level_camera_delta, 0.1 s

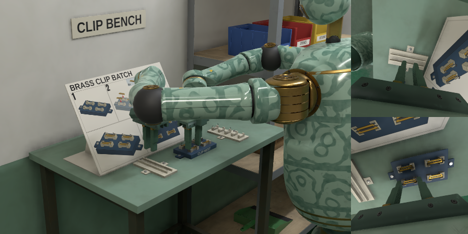R 61 621 1489, -1 100 0, 67 0 74, 39. L -76 578 1367, -1 100 1, -74 -1 67, 18. Base. Camera 661, 0 33 94, 100 0 0

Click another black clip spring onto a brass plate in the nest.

R500501500500500500491 L500500500
